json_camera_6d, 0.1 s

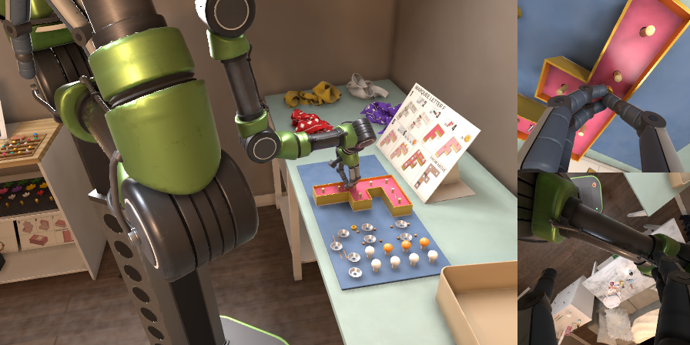R -206 -110 442, 9 82 56, 89 19 -42, 126, tips 0 -75 146, 12 74 147, -12 74 147. L 319 40 1446, 13 85 51, -50 -39 77, 0, tips 0 7 142, 12 -4 144, -12 -1 145. Base. Camera 1736, -9 -82 -56
{"right": {"position": [-0.206, -0.110, 0.442], "rotation": [0.452, -0.536, 0.712, 0.887, 0.189, -0.421], "gripper": 0.126, "thumb": [0.000, -0.075, 0.146], "index": [0.012, 0.074, 0.147], "middle": [-0.012, 0.074, 0.147]}, "left": {"position": [0.319, 0.040, 1.446], "rotation": [-0.855, 0.357, -0.377, -0.502, -0.386, 0.774], "gripper": 0.000, "thumb": [0.000, 0.007, 0.142], "index": [0.012, -0.004, 0.144], "middle": [-0.012, -0.001, 0.145]}, "base": [0.000, 0.000, 0.000]}

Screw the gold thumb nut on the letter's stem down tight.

{"right": {"position": [-0.206, -0.110, 0.443], "rotation": [0.453, -0.535, 0.713, 0.887, 0.188, -0.422], "gripper": 0.126, "thumb": [0.000, -0.075, 0.146], "index": [0.012, 0.074, 0.147], "middle": [-0.012, 0.074, 0.147]}, "left": {"position": [0.315, 0.045, 1.450], "rotation": [-0.988, 0.014, 0.151, 0.120, -0.534, 0.837], "gripper": 0.000, "thumb": [0.000, 0.004, 0.142], "index": [0.012, -0.001, 0.144], "middle": [-0.012, 0.001, 0.144]}, "base": [0.000, 0.000, 0.000]}
